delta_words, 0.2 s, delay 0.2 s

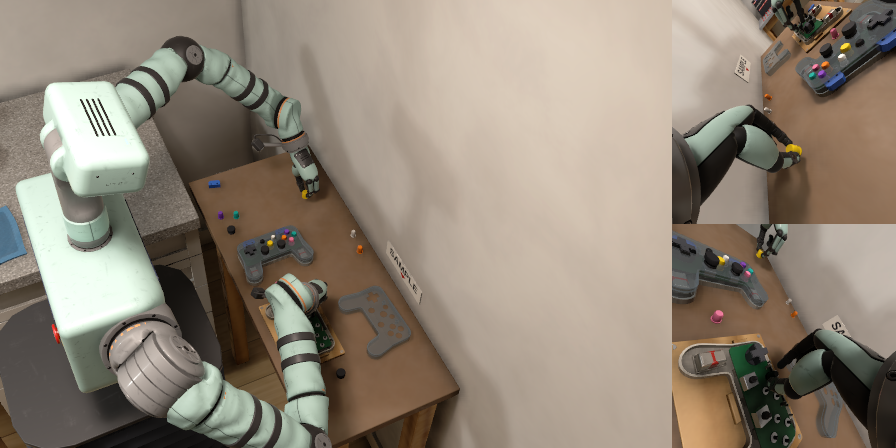R -9 1406 897, 0 100 1, 57 -1 82, 9, tips 13 24 104, 13 55 105, 5 37 58. L -32 1414 1230, 0 100 0, -65 0 76, 4, tips 13 -27 104, 13 -49 105, 5 -37 61. Base. Camera 1452, 2 78 63, 100 -3 0

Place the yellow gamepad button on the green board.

R right 7 up 21 near 22 ccw 4 close 1t500500500i500499501m500500503 L right 1 up 32 near 44 tipaway 0 close 4t501491497i501509497m500500496 B500500500
